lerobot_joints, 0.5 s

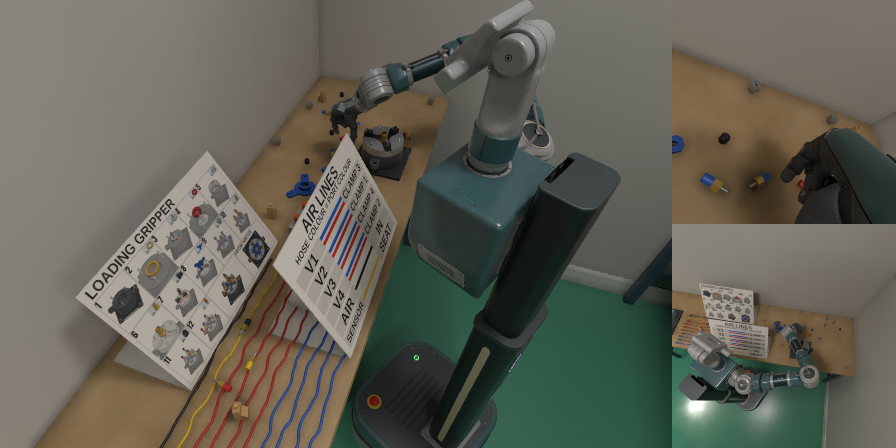R joints 111 52 -120 114 59 -61 76, 558 -170 122, 0 -2 -100, 100 -5 0, 32, tips 15 14 125, 15 79 125, 6 43 74, -10 40 66, -22 39 60. Torso joints 657. Base. Camera -187 590 884, 49 -48 -73, -70 -72 0
{"j1.pos": 111.1, "j2.pos": 52.0, "j3.pos": -119.6, "j4.pos": 114.4, "j5.pos": 58.8, "j6.pos": -60.6, "j7.pos": 75.9, "grip.pos": 33, "thumb_x.pos": 14.7, "thumb_y.pos": 14.2, "thumb_z.pos": 124.5, "index_x.pos": 14.8, "index_y.pos": 79.0, "index_z.pos": 125.5, "middle_x.pos": 6.0, "middle_y.pos": 43.5, "middle_z.pos": 73.9, "ring_x.pos": -10.2, "ring_y.pos": 40.0, "ring_z.pos": 66.1, "little_x.pos": -21.6, "little_y.pos": 38.7, "little_z.pos": 59.5, "t1.pos": 657.3, "forward.pos": 0.0, "left.pos": 0.0, "turn_left.pos": 0.0}

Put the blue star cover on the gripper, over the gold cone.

{"j1.pos": 107.7, "j2.pos": 49.0, "j3.pos": -119.6, "j4.pos": 104.7, "j5.pos": 84.1, "j6.pos": -35.7, "j7.pos": 19.8, "grip.pos": 34, "thumb_x.pos": 14.8, "thumb_y.pos": 14.0, "thumb_z.pos": 124.5, "index_x.pos": 14.8, "index_y.pos": 79.0, "index_z.pos": 125.5, "middle_x.pos": 6.0, "middle_y.pos": 43.5, "middle_z.pos": 74.0, "ring_x.pos": -10.3, "ring_y.pos": 40.0, "ring_z.pos": 65.9, "little_x.pos": -21.4, "little_y.pos": 38.6, "little_z.pos": 59.6, "t1.pos": 656.8, "forward.pos": -0.2, "left.pos": 0.1, "turn_left.pos": 0.0}
